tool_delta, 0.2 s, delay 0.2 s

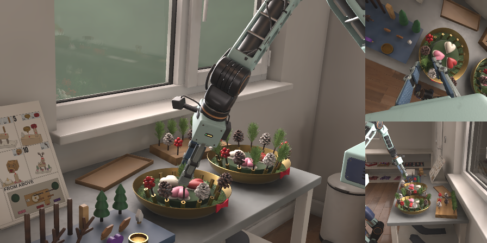R 32 436 1075, -28 91 31, 2 -32 95, 38. Base. Camera 596, 2 28 96, 100 -6 0

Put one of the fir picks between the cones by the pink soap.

R496499509501501500497 B500500500
